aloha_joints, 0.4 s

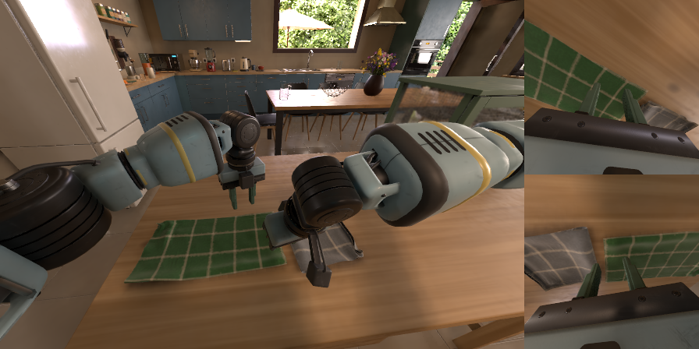R joints 143 35 -103 126 83 -73 81, 458 -92 872, 31 11 -94, -22 97 4, 40. L joints 127 1 -86 58 91 -97 -105, 598 -10 871, -3 2 -100, 30 -95 -3, 40. Torso joints 298. Base. Head -8 35. Camera 234 -13 1216, 81 -11 -57, -14 -99 0
[2.215, 0.016, -1.497, 1.016, 1.591, -1.697, -1.837, 0.37, 2.494, 0.606, -1.799, 2.206, 1.442, -1.275, 1.415, 0.37, 0.298, 0.000, 0.000, 0.000, -0.141, 0.610]

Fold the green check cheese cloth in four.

[2.215, -0.152, -1.516, 0.908, 1.533, -1.678, -2.040, 0.37, 2.500, 0.549, -1.827, 2.214, 1.404, -1.295, 1.679, 0.37, 0.295, 0.000, 0.000, 0.000, -0.140, 0.612]
